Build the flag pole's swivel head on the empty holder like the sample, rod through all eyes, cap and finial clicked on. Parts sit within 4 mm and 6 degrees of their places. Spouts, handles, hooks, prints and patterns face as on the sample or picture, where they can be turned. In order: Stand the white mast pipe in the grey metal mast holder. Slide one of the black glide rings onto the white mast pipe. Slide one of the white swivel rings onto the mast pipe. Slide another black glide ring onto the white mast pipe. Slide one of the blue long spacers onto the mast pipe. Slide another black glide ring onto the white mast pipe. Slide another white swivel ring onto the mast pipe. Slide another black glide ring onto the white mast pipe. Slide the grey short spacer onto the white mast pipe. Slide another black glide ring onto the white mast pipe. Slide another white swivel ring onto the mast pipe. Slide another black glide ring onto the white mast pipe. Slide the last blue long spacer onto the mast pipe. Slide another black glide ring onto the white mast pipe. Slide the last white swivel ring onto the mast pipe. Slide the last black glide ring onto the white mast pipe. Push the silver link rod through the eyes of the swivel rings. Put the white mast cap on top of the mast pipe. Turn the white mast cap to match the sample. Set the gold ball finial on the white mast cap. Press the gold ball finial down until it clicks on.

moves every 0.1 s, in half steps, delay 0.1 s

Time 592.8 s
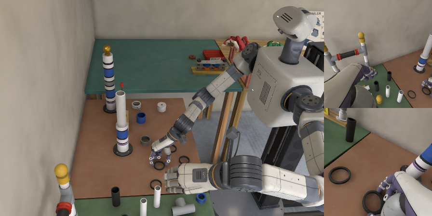C537 R509750470501597476400499493031t515515624i515578626m506544574r490540566l478539559e568719559 L526662381500585553600501499096t515512623i521394624m504394625r487393622l472396602e622658368

Rt500502500i500498500m500500498r500500498l501501499
Rt500504499i500497499m500500497l501501498
Rr500500497
Rm500500498r500501498
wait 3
R500500500t500503500l500500499
R500496500
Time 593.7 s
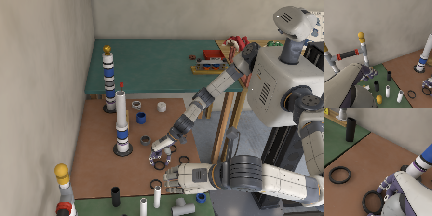C537 R509750470501597476400499493031t515515624i515578625m506544571r490541563l479540557e568719559 L526662381500585553600501499096t515512623i521394624m504394625r487393622l472396602e622658368

R498482500i500498500
R496464503
R489434506l500500501
R481410509500498500500t500502500m500500501r500500501
